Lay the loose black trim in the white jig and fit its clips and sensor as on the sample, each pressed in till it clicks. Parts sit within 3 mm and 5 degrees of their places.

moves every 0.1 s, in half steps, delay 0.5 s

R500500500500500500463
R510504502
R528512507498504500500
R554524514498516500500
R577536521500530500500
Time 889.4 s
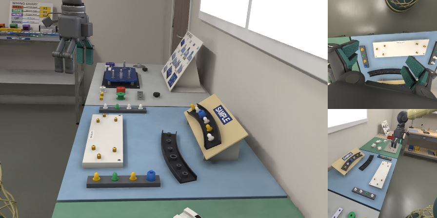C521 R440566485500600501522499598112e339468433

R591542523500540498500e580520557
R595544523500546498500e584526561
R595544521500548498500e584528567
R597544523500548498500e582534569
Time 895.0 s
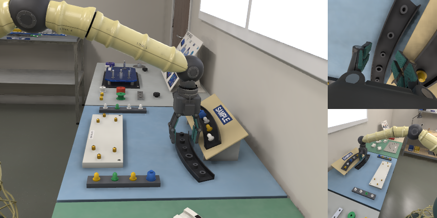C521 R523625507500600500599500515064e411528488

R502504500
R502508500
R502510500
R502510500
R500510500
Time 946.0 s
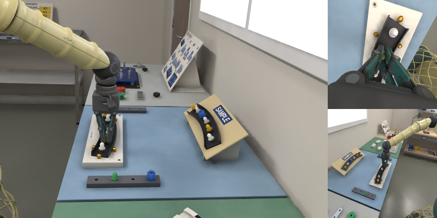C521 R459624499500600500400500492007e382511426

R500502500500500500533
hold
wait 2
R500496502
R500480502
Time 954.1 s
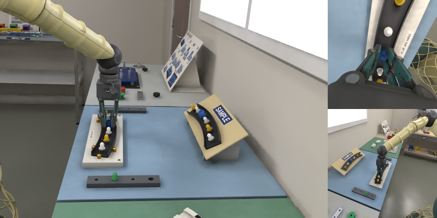C521 R457623529500600500400500492020e391508446

R500500500500500500540
hold
hold
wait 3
R500494502
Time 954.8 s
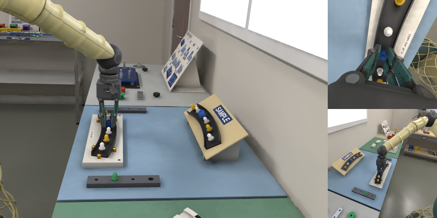C521 R457623528500600500400500492034e391508446

R498484502500500502500
R498466500
R498440500
R494420496e470468485
R486414490e465468477
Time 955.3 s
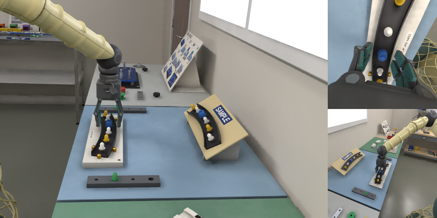C521 R457623528500600500400500492060e391507446

R483416481e459464475
R481420477e459466475
R481430479e463472477
R486448486e473480483
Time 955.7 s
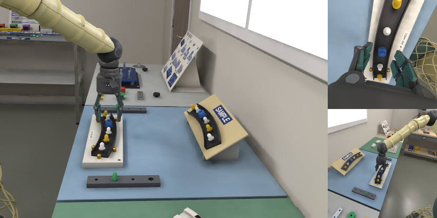C521 R457613529500600500400500492060e387502445

R490468492
hold
R500498500
hold
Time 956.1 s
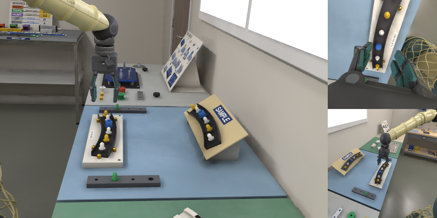C521 R453597525500600500400500492060e380496440

hold
hold
hold
hold
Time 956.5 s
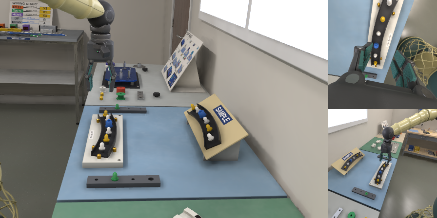C521 R451589523500600500400500492060e375493438

hold
hold
hold
hold
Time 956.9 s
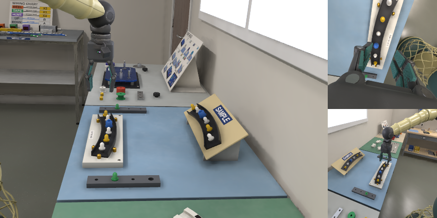C521 R451589523499600500400499492060e376493438

hold
hold
hold
hold
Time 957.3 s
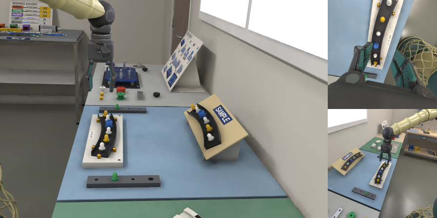C521 R451589523499600500400499492060e376493438

done
